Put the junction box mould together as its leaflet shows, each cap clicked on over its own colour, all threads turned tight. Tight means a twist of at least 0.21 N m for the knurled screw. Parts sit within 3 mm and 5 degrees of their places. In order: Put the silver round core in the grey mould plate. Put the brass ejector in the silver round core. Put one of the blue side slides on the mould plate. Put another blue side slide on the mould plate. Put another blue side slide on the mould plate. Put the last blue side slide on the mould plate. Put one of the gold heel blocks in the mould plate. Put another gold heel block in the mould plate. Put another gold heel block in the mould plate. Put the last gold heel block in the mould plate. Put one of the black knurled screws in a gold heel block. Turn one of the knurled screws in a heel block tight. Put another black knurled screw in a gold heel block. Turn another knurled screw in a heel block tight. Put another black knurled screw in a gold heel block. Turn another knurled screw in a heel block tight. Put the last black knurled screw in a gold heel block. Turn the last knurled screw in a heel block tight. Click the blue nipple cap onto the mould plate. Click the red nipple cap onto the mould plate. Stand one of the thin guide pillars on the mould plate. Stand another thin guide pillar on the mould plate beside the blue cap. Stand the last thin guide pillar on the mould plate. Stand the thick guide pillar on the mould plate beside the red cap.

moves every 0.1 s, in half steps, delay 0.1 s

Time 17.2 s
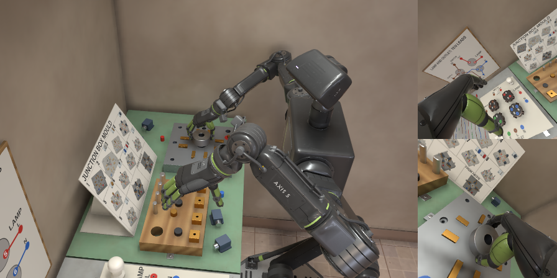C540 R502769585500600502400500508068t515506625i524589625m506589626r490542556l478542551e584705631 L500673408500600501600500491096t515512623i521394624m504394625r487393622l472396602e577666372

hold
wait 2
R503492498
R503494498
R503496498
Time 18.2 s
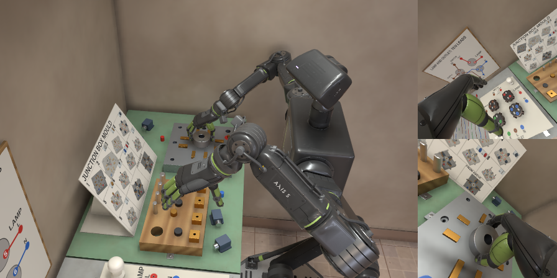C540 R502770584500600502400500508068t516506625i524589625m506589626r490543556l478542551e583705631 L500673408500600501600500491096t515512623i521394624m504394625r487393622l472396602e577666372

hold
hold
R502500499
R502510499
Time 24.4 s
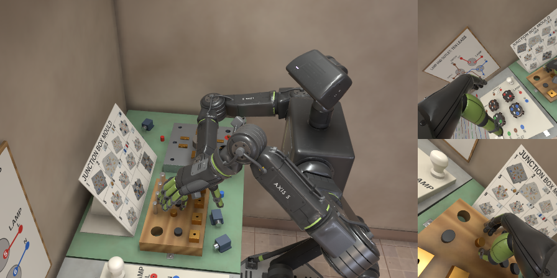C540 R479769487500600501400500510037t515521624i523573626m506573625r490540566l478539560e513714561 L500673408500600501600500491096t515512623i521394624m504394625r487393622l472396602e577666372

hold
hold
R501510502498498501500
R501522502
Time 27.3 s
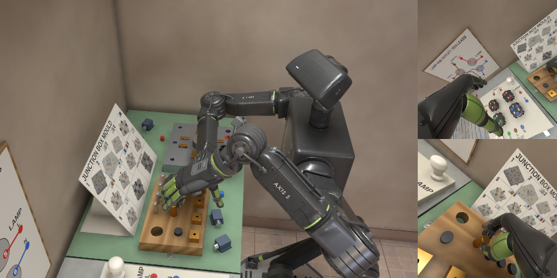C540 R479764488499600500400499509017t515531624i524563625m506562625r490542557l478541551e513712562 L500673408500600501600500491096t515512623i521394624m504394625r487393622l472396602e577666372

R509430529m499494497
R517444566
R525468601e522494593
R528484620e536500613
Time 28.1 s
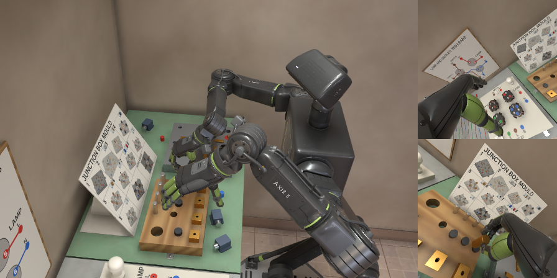C540 R487750520499600499400499508016t515532624i524563625m506562624r490543556l478542551e524705595 L500673408500600501600500491096t515512623i521394624m504394625r487393622l472396602e577666372

R529492621
R531496620
R531498620
R529498621
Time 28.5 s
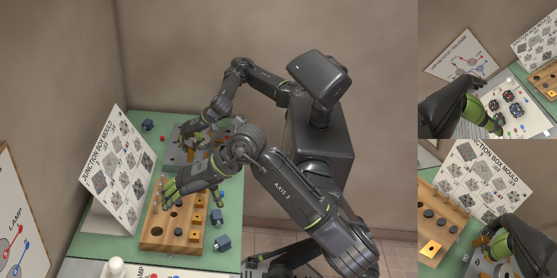C540 R493749546499600499400499508016t515532624i524563625m506562624r490543556l478542551e544704616 L500673408500600501600500491096t515512623i521394624m504394625r487393622l472396602e577666372

R528500620
R526500612501498497500
R524500599
R518500577500500500500
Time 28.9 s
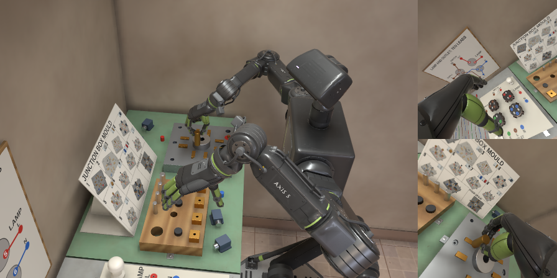C540 R499750574501600500400501507016t515532624i524563625m506562624r490543556l478542551e577703630 L500673408500600501600500491096t515512623i521394624m504394625r487393622l472396602e577666372

R513504552
R508506530
R504508516
R502508508
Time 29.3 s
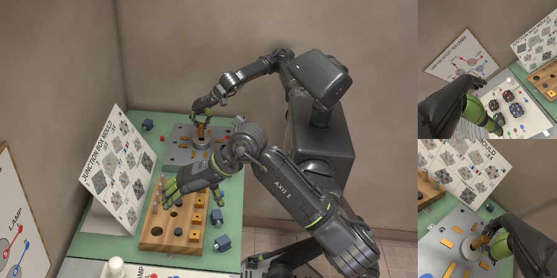C540 R502751584500600500400500507016t515532624i524563625m506562624r490543556l478542551e585702631 L500673408500600501600500491096t515512623i521394624m504394625r487393622l472396602e577666372

R502508503t500515495i498491497r500501500
hold
hold
hold
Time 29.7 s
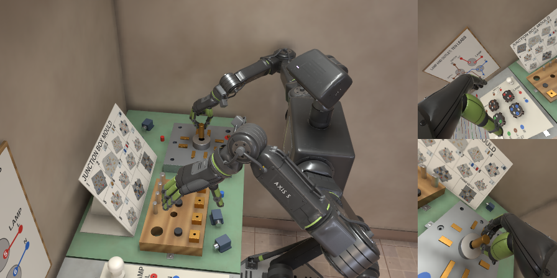C540 R502753585500600500400500508016t514532624i524563625m506562624r490543556l478542551e586702631 L500673408500600501600500491096t515512623i521394624m504394625r487393622l472396602e577666372

hold
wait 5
R499498498
hold
hold
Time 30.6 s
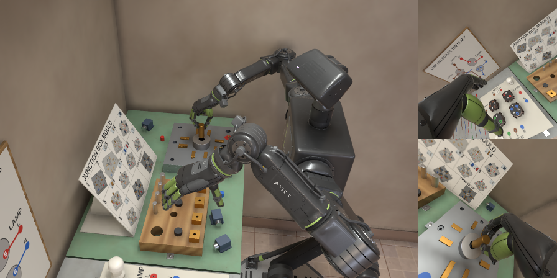C540 R502753585500600500400500507016t514532624i524563625m506562624r490543556l478542551e586702631 L500673408500600501600500491096t515512623i521394624m504394625r487393622l472396602e577666372

hold
R503502498499500503500
R503506498500500504500
R504506500500500504500
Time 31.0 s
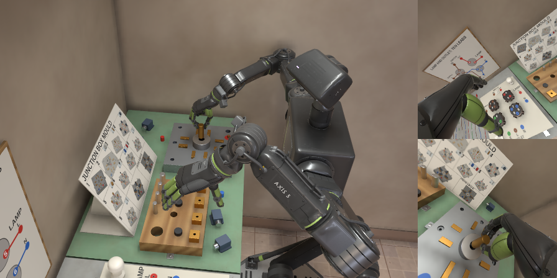C540 R502754584499600500400499507016t514532624i524563625m506562624r490543556l478542551e586702631 L500673408500600501600500491096t515512623i521394624m504394625r487393622l472396602e577666372

R503504501t502514496i498490497
hold
hold
hold
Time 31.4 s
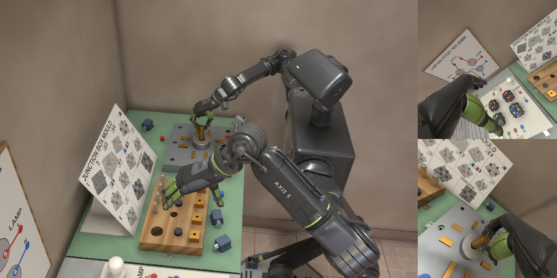C540 R502755585498600500400498507016t514531624i523563625m506562624r490543556l478542551e587702631 L500673408500600501600500491096t515512623i521394624m504394625r487393622l472396602e577666372

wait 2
R503498501
R503500501
R503502501
R503504501
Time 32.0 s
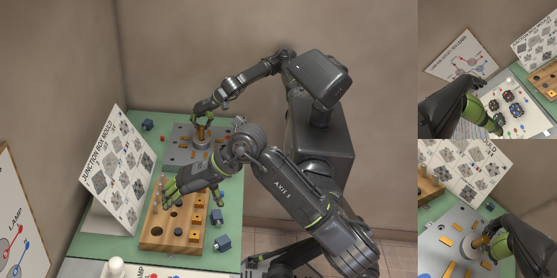C540 R502756585498600500400498507016t514531624i523563625m506562624r490543556l478542551e587702631 L500673408500600501600500491096t515512623i521394624m504394625r487393622l472396602e577666372

R503504501
R500504500
hold
hold
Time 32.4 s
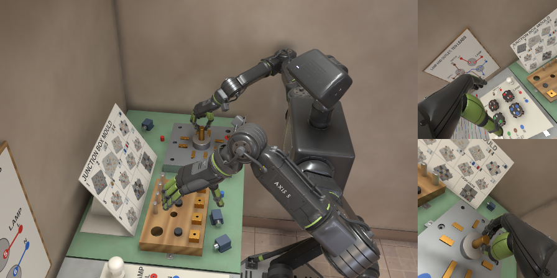C540 R502757585498600500400498507016t514531624i523563625m506562624r490543556l478542551e587703631 L500673408500600501600500491096t515512623i521394624m504394625r487393622l472396602e577666372

hold
R502510499
R502522499
R500528500
R500526500501500502500
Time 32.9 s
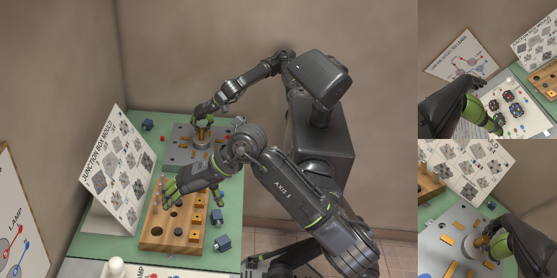C540 R503760585498600500400498508016t514531624i523563625m506562624r490543556l478542551e587703631 L500673408500600501600500491096t515512623i521394624m504394625r487393622l472396602e577666372

R500526500
R502524499
R502518499
R500510500
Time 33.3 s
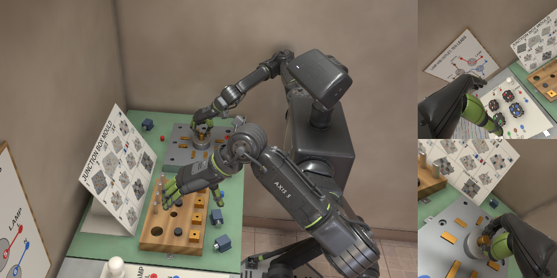C540 R503766585498600500400498508016t514531624i523563625m506562624r490543556l478542551e586704631 L500673408500600501600500491096t515512623i521394624m504394625r487393622l472396602e577666372

R500504500
hold
hold
hold
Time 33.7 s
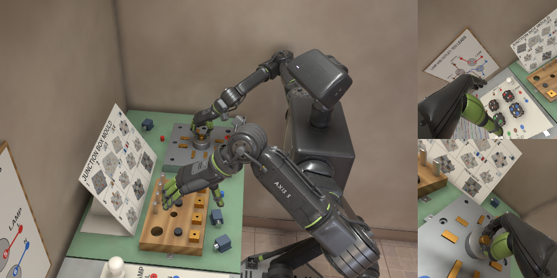C540 R502768585497600500400497507016t514531624i523563625m506562624r490543556l478542551e586705631 L500673408500600501600500491096t515512623i521394624m504394625r487393622l472396602e577666372

Rt501508498i499495499m500497499
Rt501500500i500499500m500499500
Rt500498500i500502500m500502500
R500494500t500496500i500504500m500504500
R501484502t500492500i500508500m500509500r500499502l500499501
R503476501t500493500r500500504l501497503
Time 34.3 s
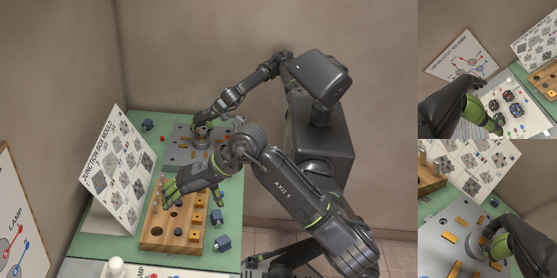C540 R502767585497600500400497507023t514528624i523566626m505565624r490543556l478542551e586704631 L500673408500600501600500491096t515512623i521394624m504394625r487393622l472396602e577666372

R502472499m501505501r500499504l501498505
R502474499r500497504
R503484501r500497504l500500502
Rr500499504l500501503
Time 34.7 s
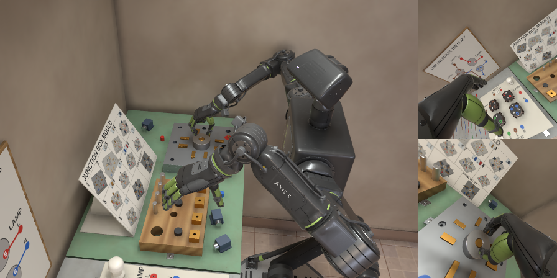C540 R503762585497600500400497508035t514522624i523572626m506572625r490541561l479539555e587704631 L500673408500600501600500491096t515512623i521394624m504394625r487393622l472396602e577666372

R500498500r500501503
Rr500500502l500500502
Rm500501500r500500502l500500501
hold
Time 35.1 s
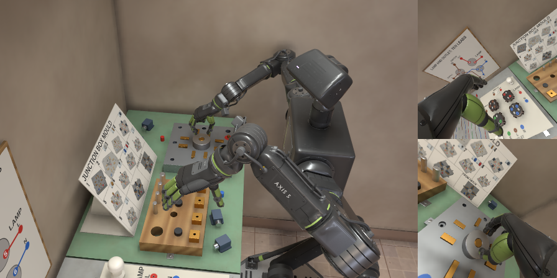C540 R503761585497600500400497507035t514522624i523572626m506572625r490540565l478540558e587704631 L500673408500600501600500491096t515512623i521394624m504394625r487393622l472396602e577666372

R488498502t501493500i500506500m500506500l501500501
R462496505m500506500
R433496508499500503500
R407496511501500506500l500499500e433506492
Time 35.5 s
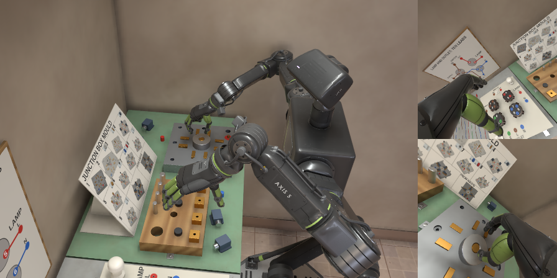C540 R495761586497600500400497508047t515516624i523578626m507578625r490540566l479540559e581705631 L500673408500600501600500491096t515512623i521394624m504394625r487393622l472396602e577666372

R391496513501502506500
R384496517501502506500
R383502516499500507500
R384508515500500509500
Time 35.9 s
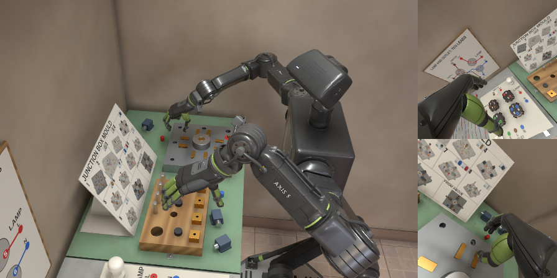C540 R470761589493600500401493508048t515515624i523578626m507578625r490540566l479539559e563707626 L500673408500600501600500491096t515512623i521394624m504394625r487393622l472396602e577666372

R387514515502500508500
R387520515502500508500
R391524515
R404526513501502506500
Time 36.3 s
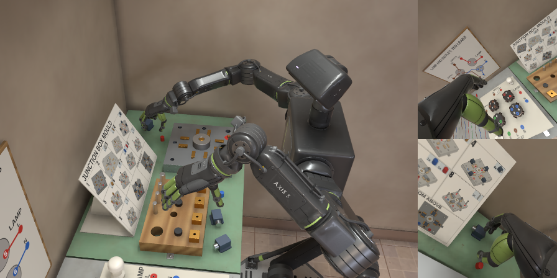C540 R445766592489599501401489508048t515515624i523578626m507578625r490540566l479539559e546711617 L500673408500600501600500491096t515512623i521394624m504394625r487393622l472396602e577666372

R428528511502502508500
R457532508501500506500
R481530506
R495524503
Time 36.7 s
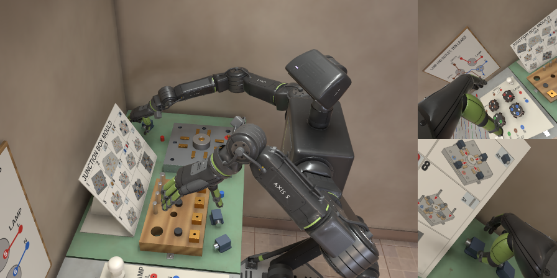C540 R434772594486599501401486508048t515515624i523578626m507578625r490540566l479539559e537715609 L500673408500600501600500491096t515512623i521394624m504394625r487393622l472396602e577666372

R500516500
R501512502
R501506502
hold
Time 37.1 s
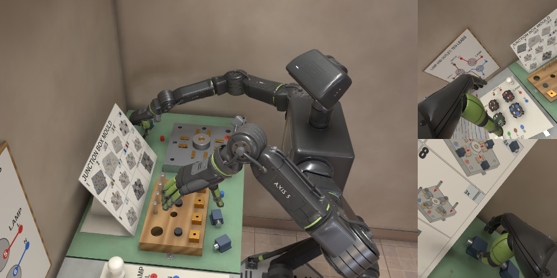C540 R433775594486599501401486508048t515515624i523578626m507578625r490540566l479539559e537716609 L500673408500600501600500491096t515512623i521394624m504394625r487393622l472396602e577666372

hold
hold
R503498501
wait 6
R506512503
R507528505
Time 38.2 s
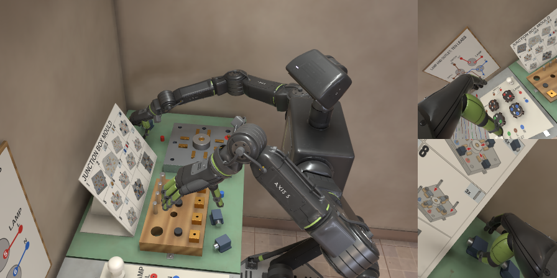C540 R434776594486599501401486508048t515515624i523578626m507578625r490540566l479539559e537717609 L500673408500600501600500491096t515512623i521394624m504394625r487393622l472396602e577666372

R505536504 L503498501
R502534499
R502520499
hold
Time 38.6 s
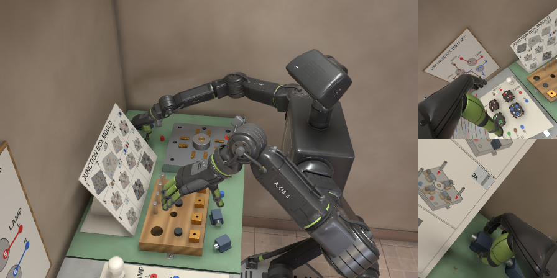C540 R434783594486599501401486508048t515515624i523578626m507578625r490540566l479539559e537720607 L500673408500600501600500491096t515512623i521394624m504394625r487393622l472396602e577666372

R503498501
hold
Rt500506500i500494500m500494500
Rt500512500i500487500m500488500
Rt500512500i500487500m500488500
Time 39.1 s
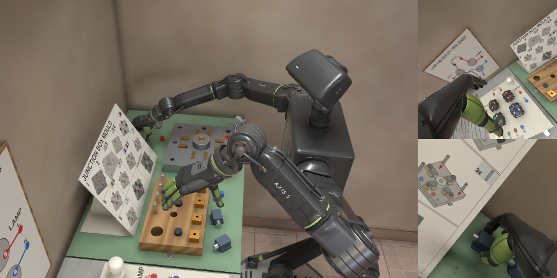C540 R434783595486599501401486508037t515520624i523572626m507572625r490540566l479539559e537720607 L500673408500600501600500491096t515512623i521394624m504394625r487393622l472396602e577666372

Rt500510500m500488500
Rt500503499i500496499m500498499
Rt501516496i499491497m499493497r500500497l500501498
Rt502527491i498485495m499488494l501500497
Rt503530490i498484495m499486494r500500497l501501497
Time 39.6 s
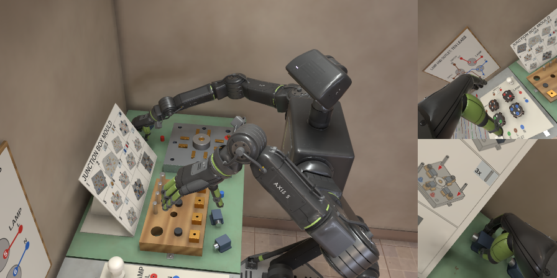C540 R434783594486599501401486508029t515524624i524568626m506568626r490540565l479539558e537720607 L500673408500600501600500491096t515512623i521394624m504394625r487393622l472396602e577666372

Rt503531489i498482494m499484493r500500497l501501498
Rm499484494r500500497l500500498
Rr500500497l500500498
Rr500500497l500500498
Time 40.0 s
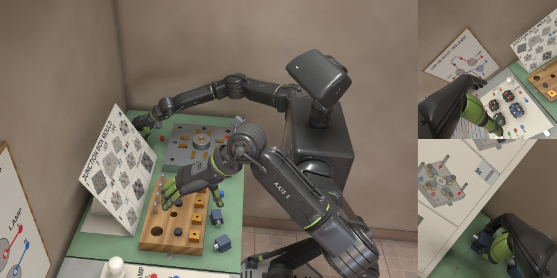C540 R434783594486599501401486508028t515525624i524568626m506568625r490540561l479540554e537720607 L500673408500600501600500491096t515512623i521394624m504394625r487393622l472396602e577666372

hold
R503494501r500501497l500501498
R503476501
R503450501499500503500
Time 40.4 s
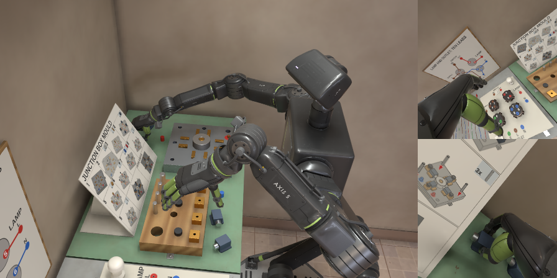C540 R435783595487599502401487508028t515524624i524567626m506568625r491541557l479541552e537719608 L499673408500600501600500491096t515512623i521394624m504394625r487393622l472396602e577666372

R505420502r499501499l500501499
R518406504
R556424514500506500500
R595454527499510498500m500485494r500501499
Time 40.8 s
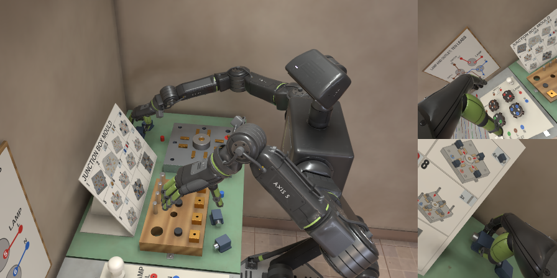C540 R437768595485599501402485509028t515524624i524567626m506568625r490542557l478542551e540714612 L500673408500600501600500491096t515512623i521394624m504394625r487393622l472396602e577666372

R619478536499510498500
R626486537500510500500
R628492536499510498500
R625492535499512498500
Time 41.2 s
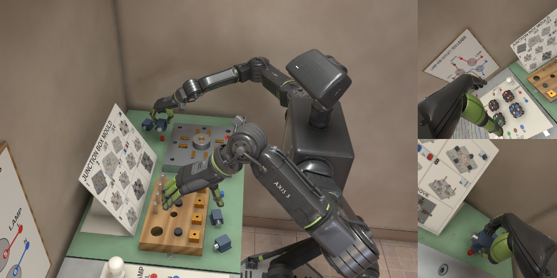C540 R465763603485599503403485517028t515524624i524567625m507567625r490542556l478542551e566709627 L500673408500600501600500491096t515512623i521394624m504394625r487393622l472396602e577666372

R625496535499512498500
R625500535499510498500
R620502534499510498500
R611502530499510498500t504532489i497483495r500501500
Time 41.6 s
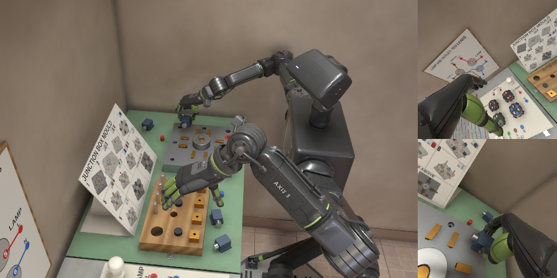C540 R491763611486599504404485526028t515524624i524567625m507567625r490542556l478542551e591703631 L500673408500600501600500491096t515512623i521394624m504394625r487393622l472396602e577666372

R586506523499508498500
R559514515
R530518508499502498500
R514516504
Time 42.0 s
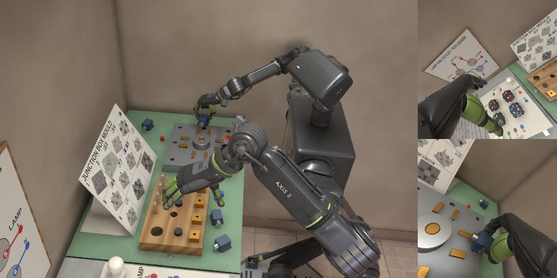C540 R505766614486599504405486529028t515524624i524567626m507567625r490543556l478542551e602699631 L500673408500600501600500491096t515512623i521394624m504394625r487393622l472396602e577666372

R505512502
R502508499
hold
hold
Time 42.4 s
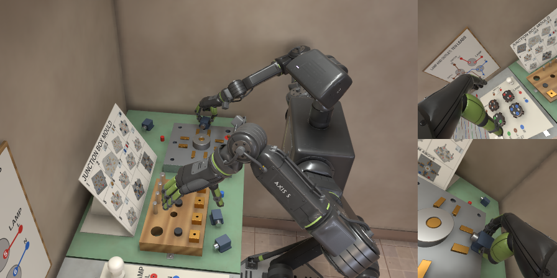C540 R506769615487599504405486530028t515524624i524567626m507567625r490543556l478542551e603699631 L500673408500600501600500491096t515512623i521394624m504394625r487393622l472396602e577666372

hold
R500496500
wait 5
R501494497
hold
hold
R499496498
hold
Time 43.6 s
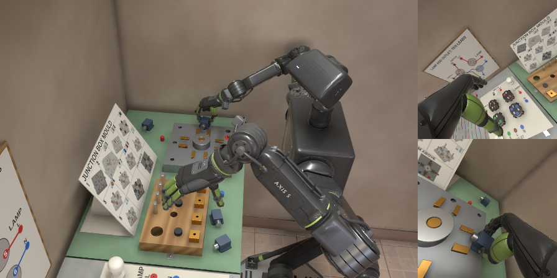C540 R506769615487599504405486530028t515524624i524567626m507567625r490543556l478542551e603699631 L500673408500600501600500491096t515512623i521394624m504394625r487393622l472396602e577666372

hold
R500504500501502497500
R497510499501502493500
R497510499
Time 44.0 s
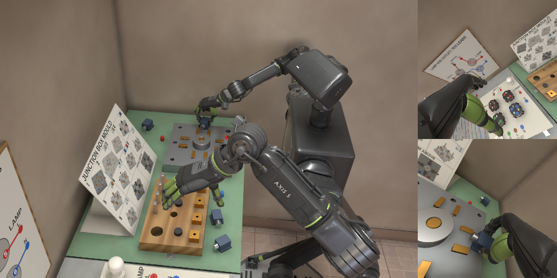C540 R505770615488599504406488530028t515524624i524567626m507567625r490543556l478542551e601700631 L500673408500600501600500491096t515512623i521394624m504394625r487393622l472396602e577666372

R498506501
R501502497
R502500492
R501502490
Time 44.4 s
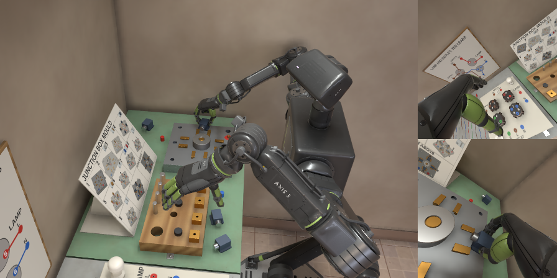C540 R505771615490599504405489530028t515524624i524567626m507567625r490543556l478542551e600700631 L500673408500600501600500491096t515512623i521394624m504394625r487393622l472396602e577666372

R501502490
R507500492
R509500492
R506500494500494500500
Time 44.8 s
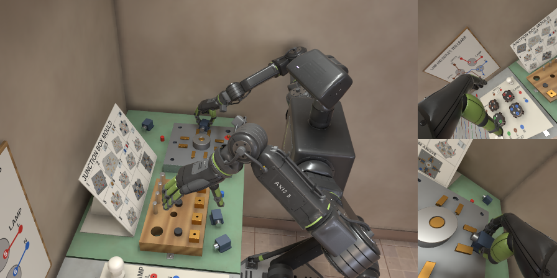C540 R506772613490599504405489530028t515524624i524567626m507567625r490543556l478542551e600700631 L500673408500600501600500491096t515512623i521394624m504394625r487393622l472396602e577666372

R502500495500488500500t505532488
R499500494500486500500
R498500492500484500500
R495500491499484498500
